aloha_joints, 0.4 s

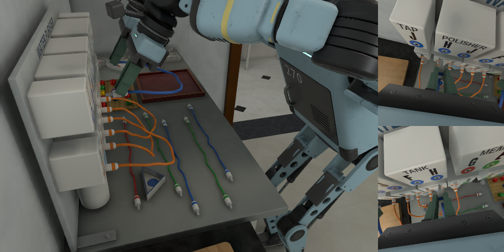R joints 140 7 -98 65 -94 78 -121, 673 -27 1142, 54 0 -84, -1 -100 0, 13. L joints 144 26 -104 79 -92 73 -126, 670 147 1144, 55 0 -84, 0 -100 1, 13. Torso joints 411. Base. Camera 684 698 1409, -23 -80 -56, -96 27 1
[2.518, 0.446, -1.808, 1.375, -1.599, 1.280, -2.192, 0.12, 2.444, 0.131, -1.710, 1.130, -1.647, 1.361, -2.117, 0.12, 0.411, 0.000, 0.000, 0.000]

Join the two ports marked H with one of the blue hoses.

[2.506, 0.432, -1.808, 1.342, -1.603, 1.272, -2.208, 0.00, 2.432, 0.117, -1.713, 1.090, -1.653, 1.349, -2.138, 0.00, 0.411, 0.000, 0.000, 0.000]
